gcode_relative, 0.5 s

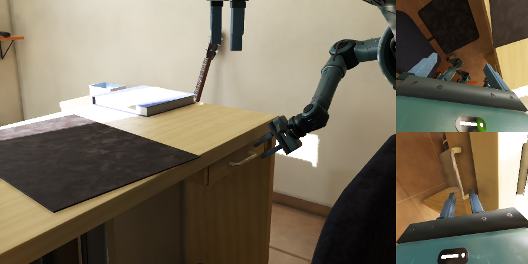R 500 7 57, 76 10 -64, 64 -2 76, 31. L 365 461 438, 0 0 -100, 77 -64 0, 110. Camera -61 1156 510, 55 -78 -30, -82 -58 0

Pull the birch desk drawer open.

T1 G91 G1 X28.4 Y1.9 Z-30.5 A-0.4 B-0.3 C-0.1 S28.0
